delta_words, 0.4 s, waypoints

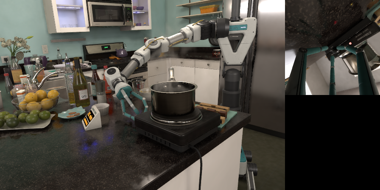R -31 324 815, 45 45 -77, 56 -82 -15, 36, tips 0 -24 199, 21 12 199, -21 12 200. Base. Camera 371, -2 28 96, 100 5 0

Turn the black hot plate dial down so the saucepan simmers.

R right 12 down 3 near 13 tipaway 4 cw 5 tipright 8 close 1t500501500i499500500m501499500 B500500500
